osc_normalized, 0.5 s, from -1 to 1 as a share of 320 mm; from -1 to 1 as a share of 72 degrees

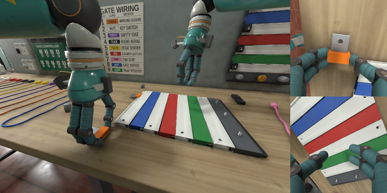R 535 -132 966, -19 18 -96, 68 -68 -26, 38, tips 0 -28 146, 12 27 146, -12 27 146. L 395 106 879, -3 0 -100, 97 -25 -3, 35, tips 0 27 145, 12 -26 147, -12 -26 147. Base. Head 0 24. Camera 200 0 1056, 91 0 -41, 0 -100 0

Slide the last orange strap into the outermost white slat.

[0.000, 0.000, 0.000, 0.000, 0.000, 0.000, 0.40, 0.000, 0.000, 0.000, 0.000, 0.000, 0.000, 0.000, 0.000, 0.000, -0.001, 0.000, -0.006, 0.000, 0.000, 0.000, 0.38, 0.000, 0.030, 0.004, 0.000, -0.025, 0.004, 0.000, -0.022, 0.003, 0.000, 0.000, 0.000, 0.000, 0.000]
